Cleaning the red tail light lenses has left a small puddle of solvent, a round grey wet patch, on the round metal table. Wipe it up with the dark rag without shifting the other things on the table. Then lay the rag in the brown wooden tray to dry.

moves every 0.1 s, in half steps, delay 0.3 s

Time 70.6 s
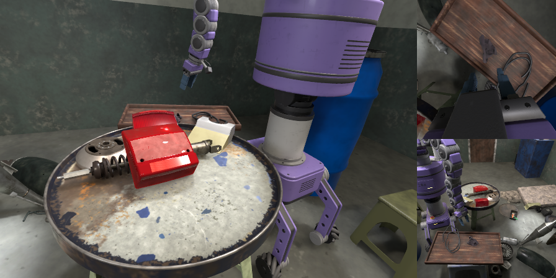C527 R482569527471594518551500586047e495450518

hold
R502498501
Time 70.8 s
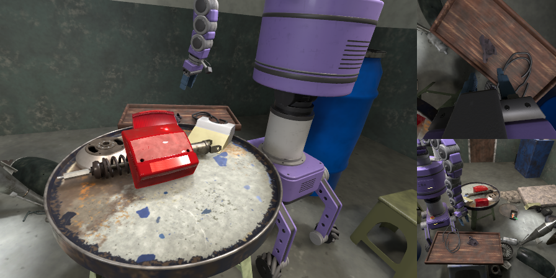C527 R482569527471594518551500586047e495450518

hold
hold
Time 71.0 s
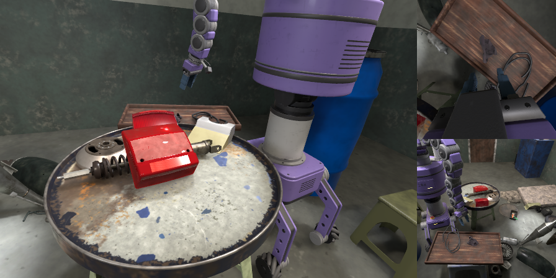C527 R482569527471594518551500586047e495450518

hold
hold
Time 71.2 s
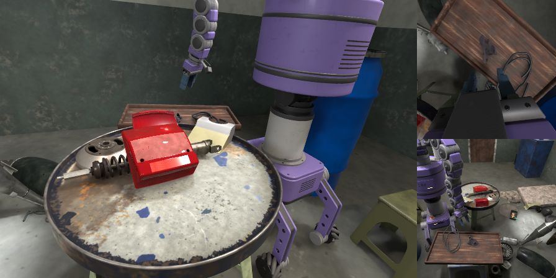C527 R482569527471594518551500586047e495450518

hold
hold
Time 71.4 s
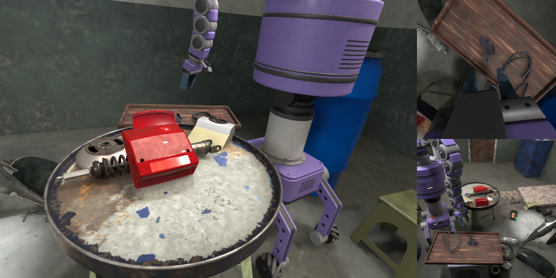C527 R482569527471594518551500586047e495450518

hold
hold
